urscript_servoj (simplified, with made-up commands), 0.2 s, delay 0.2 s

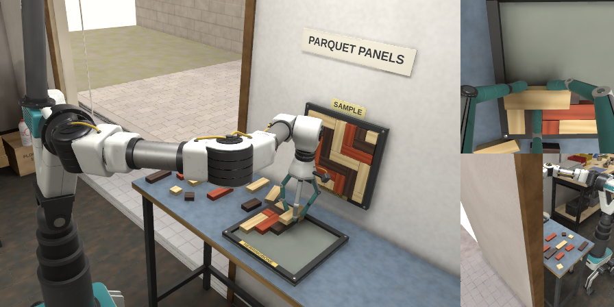R joints 109 57 -108 91 97 -83 -128, 638 -413 59, 0 1 -100, -93 36 0, 40, tips 0 -24 199, 21 11 199, -27 16 200. Torso joints 267. Base. Camera -162 -1114 797, 53 71 -46, 81 -58 5
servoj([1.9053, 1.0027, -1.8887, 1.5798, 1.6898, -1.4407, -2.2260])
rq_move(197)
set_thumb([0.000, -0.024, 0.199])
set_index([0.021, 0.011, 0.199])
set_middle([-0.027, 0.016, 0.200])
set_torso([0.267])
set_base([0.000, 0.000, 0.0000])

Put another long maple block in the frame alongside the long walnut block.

servoj([1.8697, 1.0011, -1.8759, 1.4554, 1.6803, -1.4363, -2.3441])
rq_move(218)
set_thumb([0.000, -0.022, 0.198])
set_index([0.017, 0.012, 0.198])
set_middle([-0.019, 0.010, 0.198])
set_base([0.000, 0.000, -0.0003])
